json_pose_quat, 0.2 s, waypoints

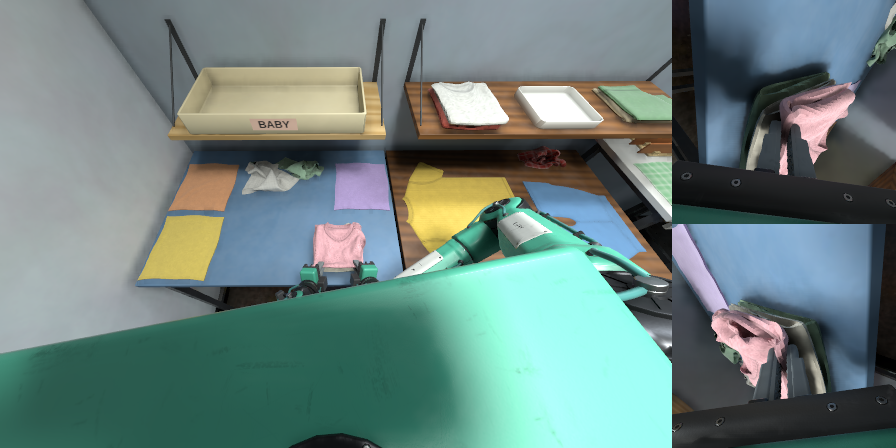R 369 -131 59, 78 8 -62, -62 22 -75, 7. L 385 -9 58, 71 -36 -60, 64 -1 77, 8. Base. Camera 119 -13 807, 49 -9 -87, -18 -98 0
{"right": {"position": [0.369, -0.131, 0.059], "rotation": [0.364, -0.573, 0.693, -0.243], "gripper": 0.007}, "left": {"position": [0.385, -0.009, 0.058], "rotation": [0.411, 0.687, 0.573, 0.176], "gripper": 0.008}, "base": [0.000, 0.000, 0.000]}

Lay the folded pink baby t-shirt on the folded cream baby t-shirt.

{"right": {"position": [0.369, -0.131, 0.058], "rotation": [0.363, -0.574, 0.693, -0.242], "gripper": 0.032}, "left": {"position": [0.385, -0.010, 0.057], "rotation": [0.405, 0.690, 0.573, 0.177], "gripper": 0.032}}
